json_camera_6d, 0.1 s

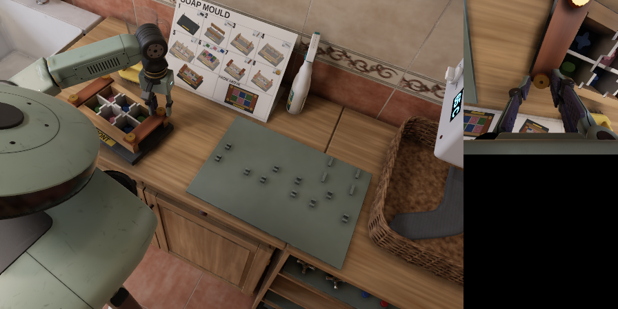R -218 -141 1064, -7 56 82, -97 -25 8, 37. Base. Camera 911, 7 -56 -82
{"arm": {"position": [-0.218, -0.141, 1.064], "rotation": [-0.251, 0.789, -0.561, -0.965, -0.248, 0.083], "gripper": 0.037}, "base": [0.000, 0.000, 0.000]}

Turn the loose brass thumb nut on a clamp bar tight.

{"arm": {"position": [-0.217, -0.142, 1.065], "rotation": [0.225, 0.812, -0.538, -0.972, 0.147, -0.183], "gripper": 0.037}, "base": [0.000, 0.000, 0.000]}
